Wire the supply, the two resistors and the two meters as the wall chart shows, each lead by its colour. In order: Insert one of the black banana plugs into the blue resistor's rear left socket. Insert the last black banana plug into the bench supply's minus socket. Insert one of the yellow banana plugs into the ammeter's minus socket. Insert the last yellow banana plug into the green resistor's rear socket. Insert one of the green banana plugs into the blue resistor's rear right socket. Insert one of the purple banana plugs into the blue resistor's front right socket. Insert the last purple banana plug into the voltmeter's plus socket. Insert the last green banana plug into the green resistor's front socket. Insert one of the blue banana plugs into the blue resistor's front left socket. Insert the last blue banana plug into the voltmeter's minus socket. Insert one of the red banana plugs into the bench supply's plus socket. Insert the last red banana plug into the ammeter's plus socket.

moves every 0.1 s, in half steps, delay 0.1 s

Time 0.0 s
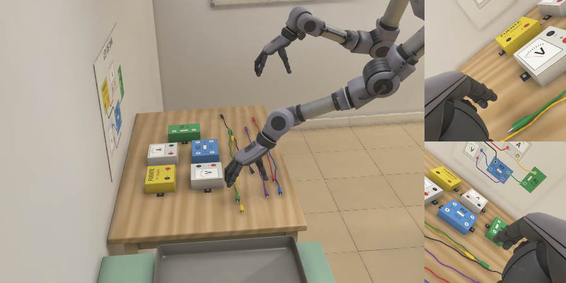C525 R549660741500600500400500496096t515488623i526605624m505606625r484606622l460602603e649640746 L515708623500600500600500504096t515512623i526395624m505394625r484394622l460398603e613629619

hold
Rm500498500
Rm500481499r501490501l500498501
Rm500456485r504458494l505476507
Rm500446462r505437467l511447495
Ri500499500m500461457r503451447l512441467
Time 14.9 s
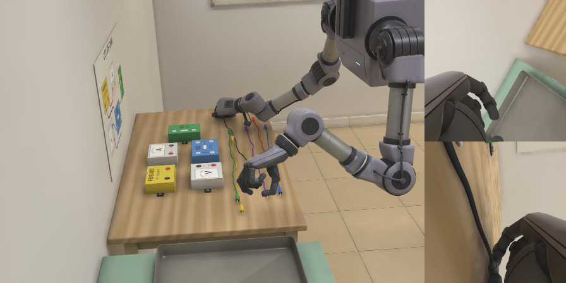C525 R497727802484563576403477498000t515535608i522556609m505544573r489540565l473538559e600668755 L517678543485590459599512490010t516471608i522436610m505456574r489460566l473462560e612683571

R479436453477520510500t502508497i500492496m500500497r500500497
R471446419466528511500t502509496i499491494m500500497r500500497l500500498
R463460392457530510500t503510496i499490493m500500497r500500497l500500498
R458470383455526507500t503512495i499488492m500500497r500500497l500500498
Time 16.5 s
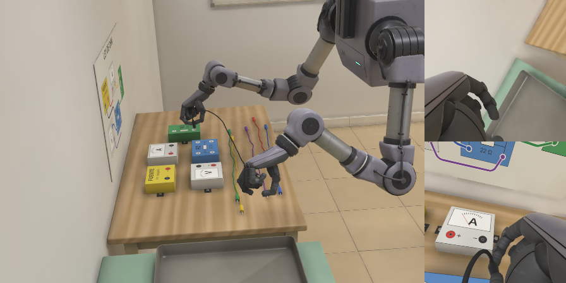C525 R469701717506592462404515522000t514536607i522556610m505545563r488542556l472539551e570675730 L517678544485590459599512490010t516471608i522436610m505456574r489460566l473462560e612683571

R495520425458468505500
R514538449466472506500
R524544472474480505500
R520536490482488503500
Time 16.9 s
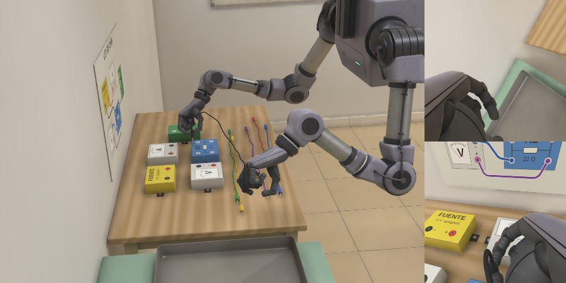C525 R470705701515579440401515496000t514536607i522556610m505545563r488542556l472539551e567674730 L517678543485590459599512490010t516471608i522436610m505456574r489460566l473462560e612683571

hold
Rt504511496i499487492r500501500l500501499
R500502503t504506498i499491494
R501502502500500500500
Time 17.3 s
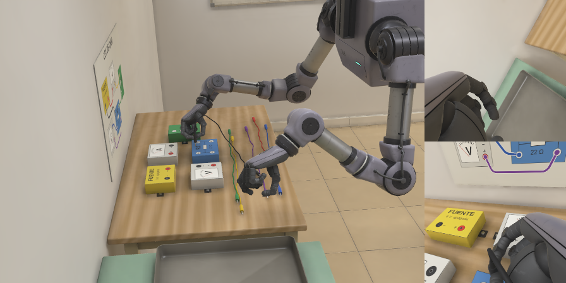C525 R471708701516576437401514491000t514536608i522556610m505545563r488542556l472540551e569674732 L517678543485590459599512490010t516471608i522436610m505456574r489460566l473462560e612683571

hold
Ri499492495
hold
hold
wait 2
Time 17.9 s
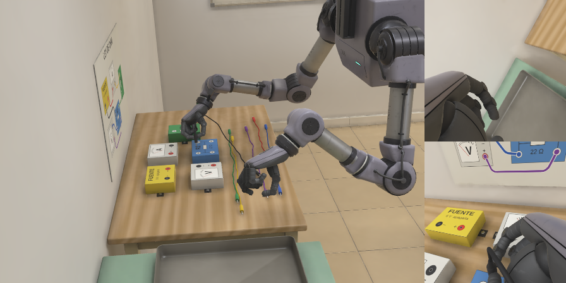C525 R472708701516576437401514491000t516535609i522555609m505545563r488543556l472540550e570674732 L517678543485590459599512490010t516471608i522436610m505456574r489460566l473462560e612683571

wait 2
R505502484503498500500
R510506470504498499500
R510512470504498499500
R507514482504498499500
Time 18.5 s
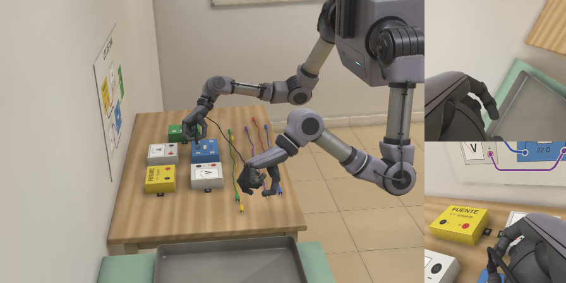C525 R473709697517577438401514491000t516535609i522555609m505545563r488543556l472540550e570676730 L517678543485590459599512490010t516471608i522436610m505456574r489460566l473462560e612683571

R502514493
R500516497
R500516500
R500514500
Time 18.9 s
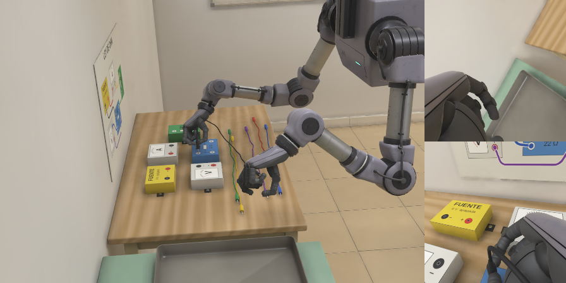C525 R473712695518578440402515490000t516535609i522555609m505545563r488543556l472540550e571677726 L517678543485590459599512490010t516471608i522436610m505456574r489460566l473462560e612683571

R500508500
hold
hold
hold
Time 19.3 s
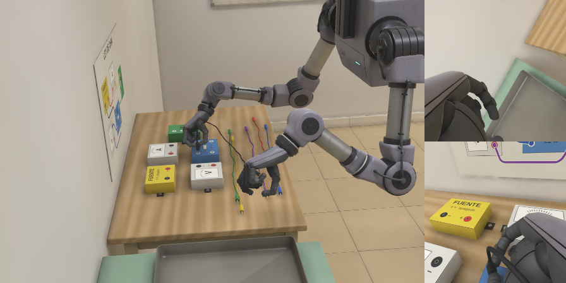C525 R473713696517578440402514490000t516535609i522555609m505545563r488543556l472540550e571677726 L517678544485590459599512490010t516471608i522436610m505456574r489460566l473462560e612683571

R503506500t501509496i499491495l500500501
R504510499
R506516498t501510495i499490494
R506520498t502512494i499488493
R506518498t502514493i499487492
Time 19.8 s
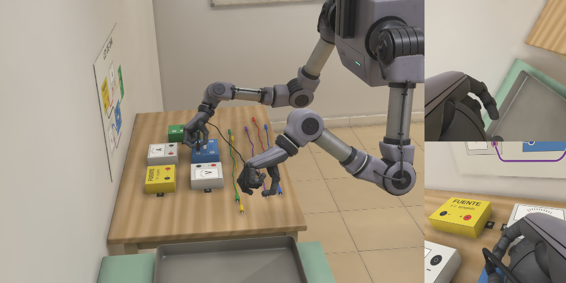C525 R474715696517578440402514490000t515535609i522555609m505545563r488543556l472540551e571677726 L517678544485590459599512490010t516471608i522436610m505456574r489460566l473462560e612683571

R504512499t502512494i499490494
R500502500t501504498i500497499
R498494501t501500499i500502501
R497494500
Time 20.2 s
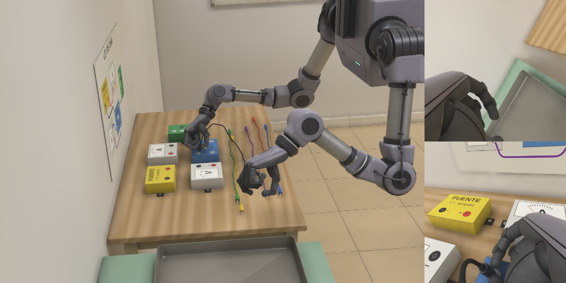C525 R474717696518578440402514490000t514534610i521553608m505545563r488543556l472540551e571677726 L517678544485590459599512490010t516471608i522436610m505456574r489460566l473462560e612683571

Rt501499499i500503501
R499496498t500498500
R500490500t500496500i500504500
R500472497499502498500t500496500i500505500m500499503r500499503l500499502
